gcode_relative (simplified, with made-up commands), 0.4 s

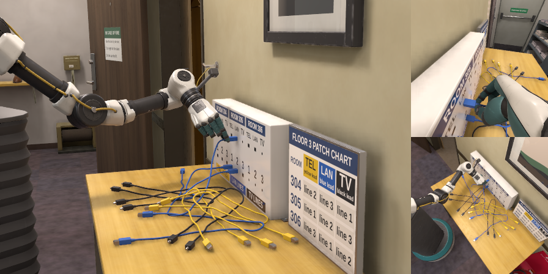R 564 -502 170, 43 -32 -84, -58 -81 1, 0, tips 12 42 122, 16 57 126, 6 44 64, -10 40 57, -21 40 52. Base. Camera -634 -1648 496, 68 70 -19, 71 -70 -2

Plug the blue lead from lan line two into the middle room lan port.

G91 G1 X-9.6 Y1.0 Z-1.1 A0.3 B0.9 C-0.9 S4.6
M100 (thumb) -3.8 -42.1 16.7
M100 (index) -8.1 45.3 19.2
M100 (middle) 0.1 -1.2 9.6
M100 (ring) 0.4 -0.9 6.9
M100 (little) 0.2 -0.6 7.0
M100 (base) 0.3 -0.1 0.0
